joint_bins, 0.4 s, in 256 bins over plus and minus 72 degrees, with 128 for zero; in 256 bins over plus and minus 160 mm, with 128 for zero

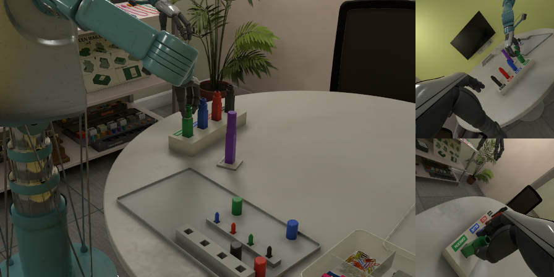R joints 47 68 -75 126 32 -47 46, 395 -238 126, -1 -1 -100, 90 44 -1, 21, tips 15 29 124, 22 65 125, 4 64 125. L joints 68 23 -52 56 101 -69 -64, 592 103 234, 4 -26 -97, -17 95 -26, 96, tips 15 12 123, 21 -106 124, 4 -106 125. Torso joints 352. Base. Camera -444 -1375 747, 56 69 -45, 78 -62 2

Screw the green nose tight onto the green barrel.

115 101 141 132 101 55 197 16 128 128 128 128 128 128 128 128 128 128 128 128 128 128 128 128 255 128 128 128 128 128 128 128 128 128 128 128 128 128
